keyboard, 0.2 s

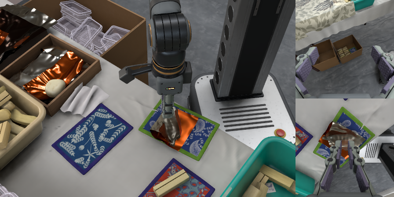R 26 627 450, 0 100 0, -7 0 100, 13. L 752 534 403, -76 44 -48, -48 12 87, 106. Camera 1443, -2 79 61, 100 3 0

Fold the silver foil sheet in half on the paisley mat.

R> f11
